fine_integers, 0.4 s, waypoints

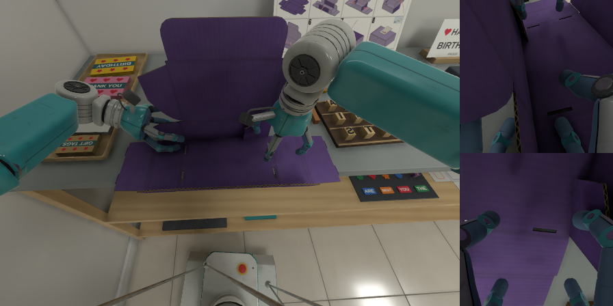R 418 -99 848, 14 1 -99, 86 -49 12, 94, tips 0 -54 123, 53 0 123, 0 53 123, -54 0 123. L 435 140 842, 1 -91 -42, -84 -24 49, 62, tips 0 38 123, 38 0 123, 0 -38 123, -37 0 124. Base. Head 3 56. Camera 146 3 1184, 56 2 -82, 4 -100 0
41788,-9879,84830,26563,15485,1935,9357,0,-5360,12329,5321,0,12330,0,5337,12335,-5359,0,12318,43519,14030,84226,18202,-9774,6362,6185,0,3761,12315,3773,0,12285,0,-3764,12310,-3742,0,12356,0,0,0,439,9704

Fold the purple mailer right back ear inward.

37809,-13816,89748,27005,14709,2071,9412,0,-5395,12271,5490,0,12325,0,5372,12332,-5393,0,12315,43255,14202,83327,18153,-9865,6494,6220,0,3816,12317,3745,0,12328,0,-3798,12315,-6109,0,12161,5,2,-3,442,9698
